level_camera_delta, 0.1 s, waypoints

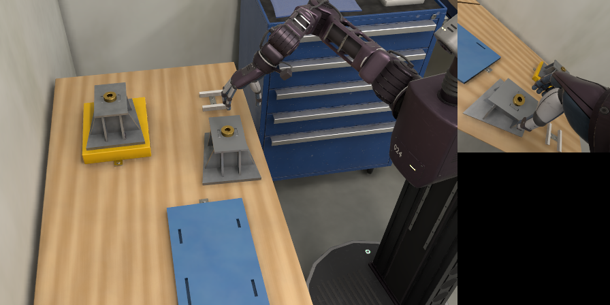R 51 847 1018, 0 100 -4, -99 -1 -14, 66, tips 12 0 105, 18 78 106, 3 79 105, -11 79 102, -23 79 90. Base. Camera 1041, 1 71 70, 100 -2 0

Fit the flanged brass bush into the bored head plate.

done
